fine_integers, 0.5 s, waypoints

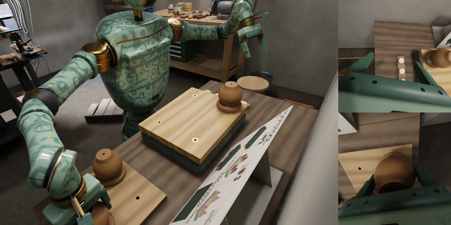R 520 -597 79, 1 1 -100, 10 -100 -1, 97. L 549 310 237, 52 -15 -84, -25 -97 2, 110. Base. Camera 847 -623 568, -56 59 -58, 75 65 -7
52016,-59724,7872,-31248,-1519,-222,9664,54888,30985,23699,29071,-3615,8479,11000,0,0,0

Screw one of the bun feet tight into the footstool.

52374,-55127,18145,-30031,-9091,-241,8669,55390,23041,22921,30135,809,5975,11000,25,40,3
